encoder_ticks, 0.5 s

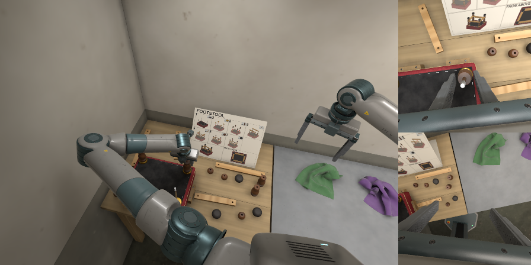R joints 113 9 -90 80 -68 97 -108, 603 31 516, 0 0 -100, 0 -100 0, 128. L joints 59 88 -81 125 -118 66 66, 445 517 174, 24 9 -97, 37 -93 0, 45. Torso joints 839. Base. Camera -55 121 1176, 54 35 -76, 57 -82 3
3334,2155,1021,2954,1272,3156,815,128,2714,3051,1129,3472,701,2797,2796,45,839,0,0,2048

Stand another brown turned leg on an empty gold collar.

3334,2155,1021,2955,1272,3155,815,128,2745,3070,1166,3493,753,2846,2774,45,839,0,0,2048
